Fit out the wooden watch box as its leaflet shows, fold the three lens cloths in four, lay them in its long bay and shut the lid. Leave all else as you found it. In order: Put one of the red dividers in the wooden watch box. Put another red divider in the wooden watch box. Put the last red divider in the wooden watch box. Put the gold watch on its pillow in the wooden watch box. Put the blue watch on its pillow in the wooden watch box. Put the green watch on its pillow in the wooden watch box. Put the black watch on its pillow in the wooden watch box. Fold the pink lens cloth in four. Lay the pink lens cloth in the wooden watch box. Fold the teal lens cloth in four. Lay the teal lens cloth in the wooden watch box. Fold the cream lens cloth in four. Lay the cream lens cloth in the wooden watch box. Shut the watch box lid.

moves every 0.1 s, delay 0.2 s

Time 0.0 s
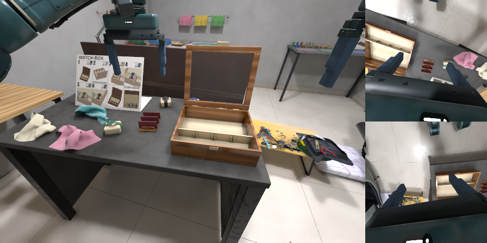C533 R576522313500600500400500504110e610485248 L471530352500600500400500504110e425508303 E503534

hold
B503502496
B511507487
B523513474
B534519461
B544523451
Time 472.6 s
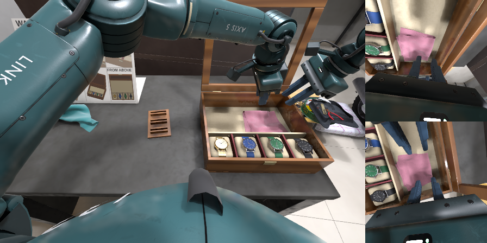C548 R582577344465592519503481598025e628542266 L561577345530594516504482598025e477511307 E506549

R494484484497502500500 L494484485496502501500
R495484484496502500500 L494485485496502500500
R496488487497501500500 L495487488497501500500
R497492492498501500500 L497492492
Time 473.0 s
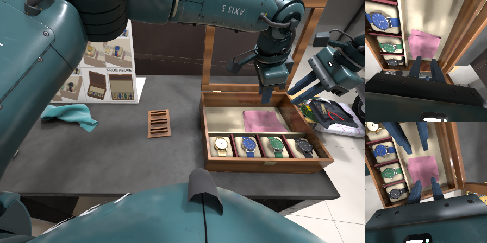C548 R579571337465592515506486599025e629540264 L558571338530595511506487599025e473506307 E506549

R499496496 L499496496499500500500
hold
hold
hold
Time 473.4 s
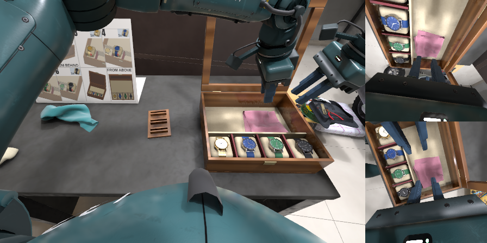C548 R578567333465593513507489599025e629538263 L557567334530595508507489599025e470503306 E506549

B500502500
B500507500
B500514500
B500520500
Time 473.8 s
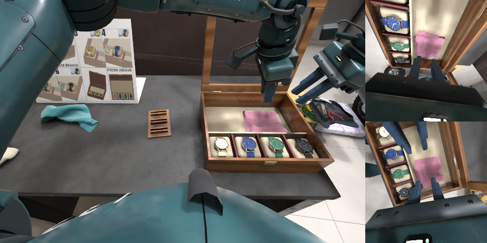C548 R578567333465593513507489599025e629538263 L557567334530595508507490599025e470503306 E506549

B499526500
R499500500 B499530500
B500533500
B500534500
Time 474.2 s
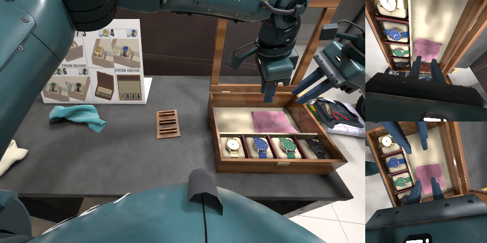C548 R578567333465593512507489599025e631538263 L557567334530595508507490599025e472503306 E506549

B499533500
L500500500 B499531500
B500528500
B500523500
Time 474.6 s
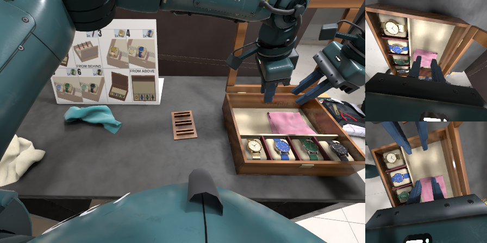C548 R578567333465593512507489599025e631538263 L557567334530595508507490599025e472503306 E506549

B500516500
B500509500
hold
hold
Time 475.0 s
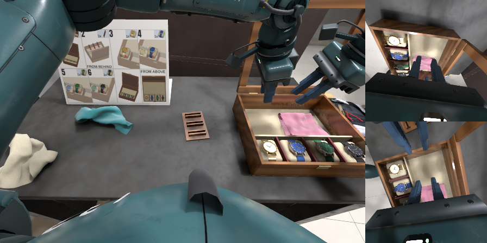C548 R578567333465593513507489599025e630538263 L557567334530595508507490599025e471503306 E506549

hold
hold
hold
R491499499 L489498498
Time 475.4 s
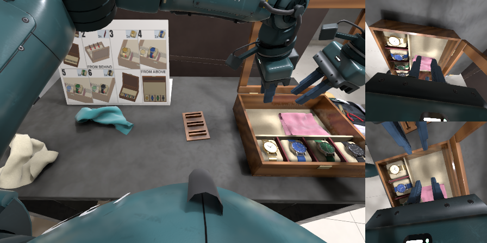C548 R578567333465593512507489599025e629538263 L557567334530595508507490599025e470503306 E506549

R480499497499501500504 L477497496499500499504
R468498495498501500500 L464494494498499498500
R462498495498501500500 L457493493
R460497494498501500500 L453493492498500499500
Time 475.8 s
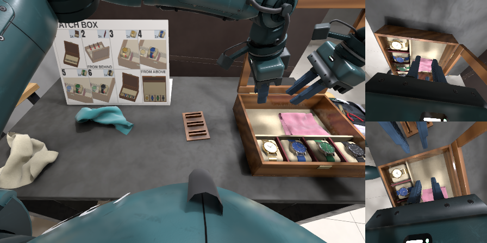C548 R572566332465593512508490599029e629539264 L550566333531595507507490599029e465501307 E506549

R459497494498501500500 L452493491498500499500
R459497494498502500500 L453493491498499498500
R459497494498502500500 L453493492497499499500
R459497493498501500500 L452493492497499499500
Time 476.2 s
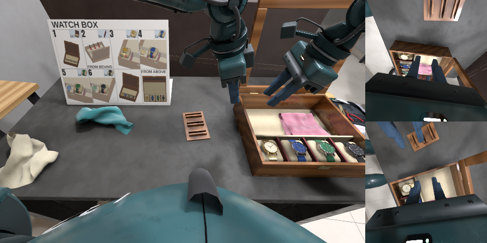C548 R555565329465593509510494599029e624538272 L531563329533594505505492600029e445495307 E506549

R459498494498501500500 L452493492498500499500
R458497494498501500500e479493524 L452493491498500499500
R459497494498501500500 L453494492498499499500
R459499495498502500500 L453494492498499498500
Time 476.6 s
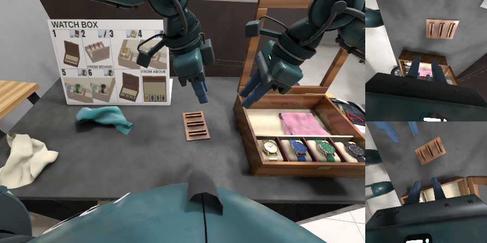C548 R538564327466594507512497599029e616538283 L510560325536593503504495600029e423494303 E506549

R459501496498502500500 L453495492498499498504
R459506497499503500500 L453497493498499496500
R458511499500503500500 L453500494499498494497
R458515502500504500500 L454502494499498493500
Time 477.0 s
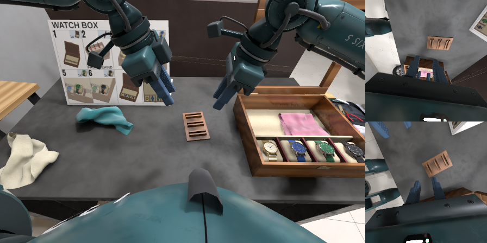C548 R520565324467594505514500599029e605536293 L490558321539592501502498600033e403498294 E506549

R458517503500505500505 L454503494499498492500
R458518503500505500500 L454503494500497491500
R459518503500505500500 L454504494500497491500
R459519503500505500500 L454504494500497491500
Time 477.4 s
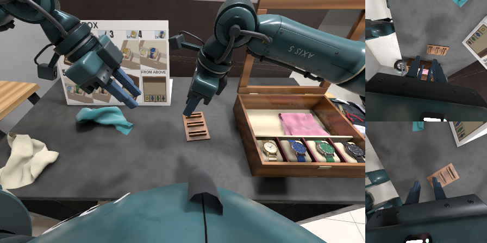C548 R502571325468594507521500598034e591537301 L470559318550587502499498600030e382510279 E506549

R458519503500505500500 L454504494500497491505
R458518503500505499500 L454503495500497492500
R458518503500505499500 L454503495500498492500
R459519503501505500503 L454503495499498491500e496535463
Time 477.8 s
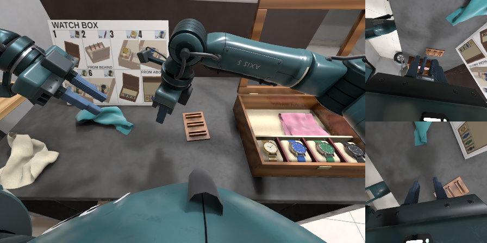C548 R484579326469595508528501596034e575539306 L451560315561579505494498600035e370528259 E506549

R459519502501505500500 L454503495499497491500
R461517502500504500497 L457502495500497492500
R466514502500504500496 L462502496500498493500
R475511502500503500500 L471502497500499495503
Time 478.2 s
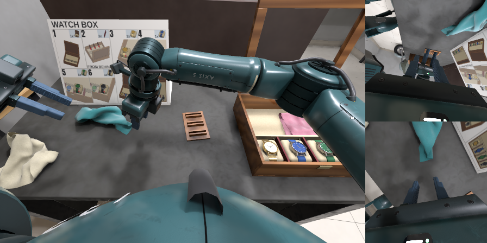C548 R464588327471595511536500593033e553542308 L429561312572569508489499599035e368546240 E506549

R482508502500502500500 L479501498500499496500
R490504501 L489501499
L496500500500500500495
hold
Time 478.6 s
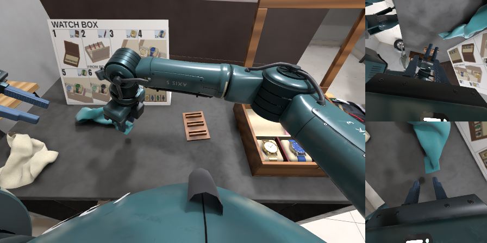C548 R456592328472595511539500592033e545543307 L420562311576564510488500599038e368549235 E506549

hold
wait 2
R500501501
R500503501
R500505500
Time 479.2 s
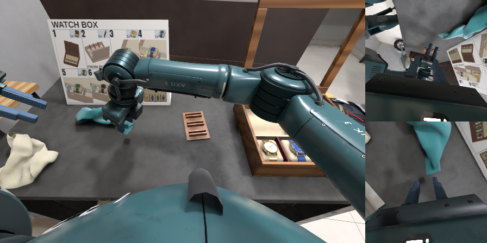C548 R455592328472595512539500592033e544543307 L419562311576564509488500599033e368549235 E506549

R500505499
R500505500
R500505500
R500505500
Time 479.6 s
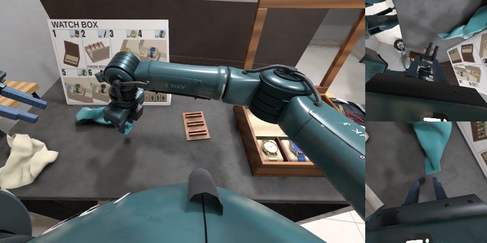C548 R455593328472595512539500592033e544544306 L419562311576564509488500599033e368549235 E506549

R500504500
R500503500
hold
hold
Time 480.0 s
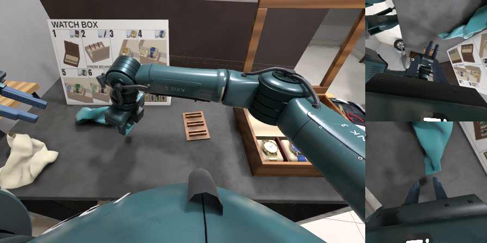C548 R455595328472595512539500592033e544545306 L419562311576564509488500599033e368549235 E506549

hold
R499502502500501500500
R497503504500502500503
R494505505500503500500
R493506506501504500493
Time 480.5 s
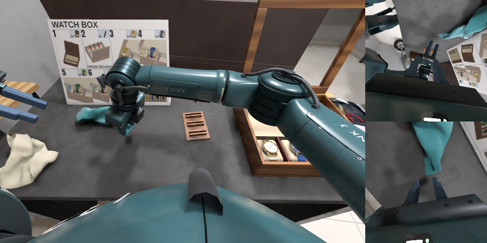C548 R455596328472595512539500592033e544545306 L419562311576564509488500599033e368549235 E506549

R493507507501504500500
R493507507500503500500
R494507506500503500500
R495507505
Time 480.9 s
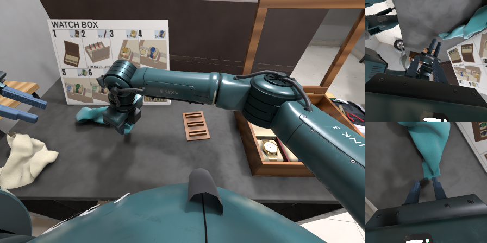C548 R453598331472595514544500590029e540546305 L419562311576564509488500599033e368549235 E506549

R496507503500501500500
R498507502
R499505501
R499503501
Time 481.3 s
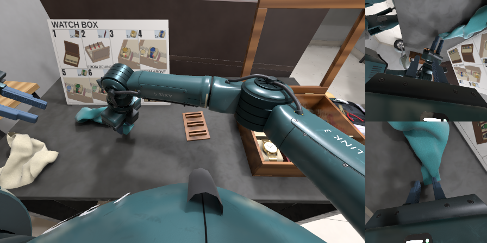C548 R450601333473595514547500589029e537547304 L419562311576564509488500599033e368549235 E506549

R499502500
hold
hold
hold
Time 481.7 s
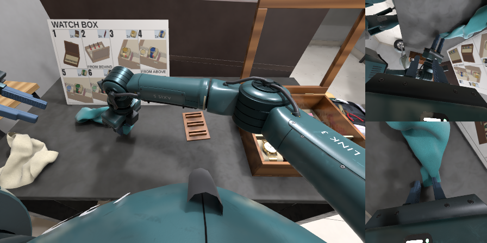C548 R450603333473595514547500588029e536548304 L419562311576564509488500599033e368549235 E506549

R500501500
R500503500
R500504500
R500505500
R500505500
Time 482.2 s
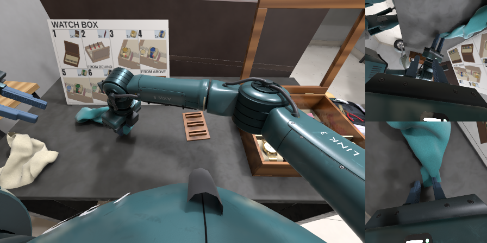C548 R450604333473595514547500588029e536548304 L419562311576564509488500599033e368549235 E506549

R500505500
R500504500
R500500500
hold
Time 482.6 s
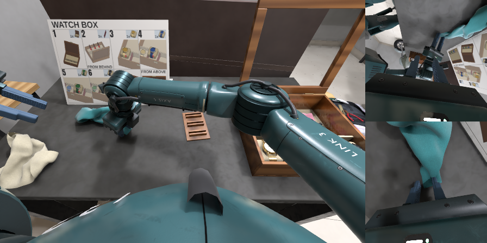C548 R450605333473595515547500588029e536549304 L419562311576564509488500599033e368549235 E506549

hold
R500500500
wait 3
R500501500
R500502501
R500503501
hold
hold
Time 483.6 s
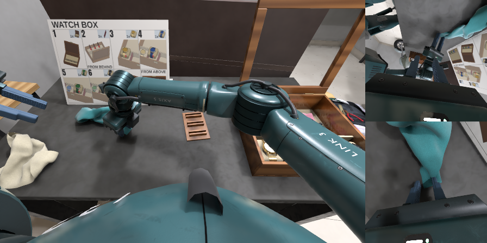C548 R450605334473595515547500588029e536549304 L419562311576564509488500599033e368549235 E506549

R500503500500500500492
hold
hold
hold
R499504499499500500490
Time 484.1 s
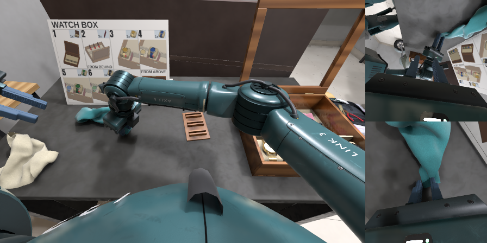C548 R450605334473595515547499588021e536549304 L419562311576564509488500599033e368549235 E506549

R499503499499500500490
hold
hold
R500503499499500500496
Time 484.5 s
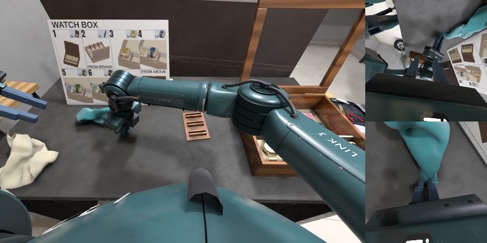C548 R450605334473595515547499588012e536549304 L419562311576564509488500599033e368549235 E506549

hold
hold
hold
R499504499500500500495
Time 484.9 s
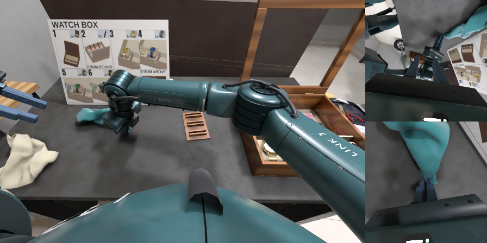C548 R450605334473595515547500588006e536549304 L419562311576564509488500599033e368549235 E506549

hold
R500503499
hold
hold
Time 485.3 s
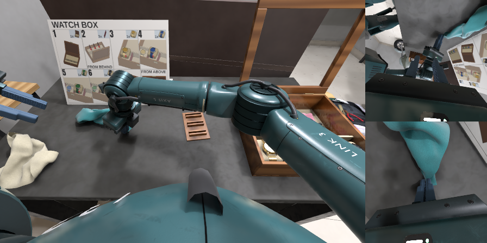C548 R450605334473595515547500588002e536549304 L419562311576564509488500599033e368549235 E506549

hold
R500501500
R501498500499500500500
R501493499
R501487499
R501481499
R502478498
